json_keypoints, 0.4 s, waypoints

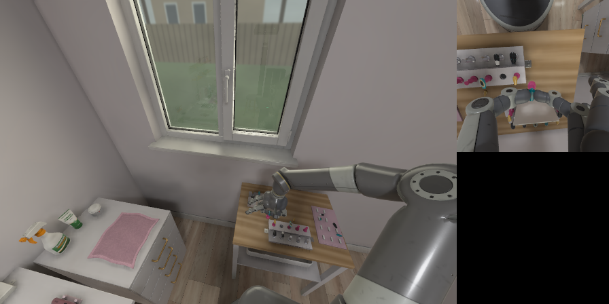R 506 138 129, 0 6 -100, -6 100 6, 4, tips 0 -16 158, 30 110 168, 0 11 160, -30 110 168. Base. Camera 21 188 891, 74 28 -62, 35 -94 0
{"arm": {"points": [506.5, 130.4, 248.3, 506.9, 126.2, 127.8, 505.4, 149.8, 129.3], "thumb": [0.0, -16.1, 157.9], "index": [30.3, 110.2, 167.7], "middle": [0.0, 10.9, 160.1], "ring": [-30.3, 109.8, 167.7]}, "base": [0.0, 0.0, 0.000]}

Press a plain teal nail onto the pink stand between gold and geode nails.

{"arm": {"points": [517.6, 38.9, 236.5, 516.9, 43.8, 116.2, 514.4, 63.5, 118.6], "thumb": [0.0, -13.8, 156.3], "index": [30.3, 110.0, 167.8], "middle": [0.0, 5.7, 157.6]}, "base": [0.0, 0.0, 0.001]}
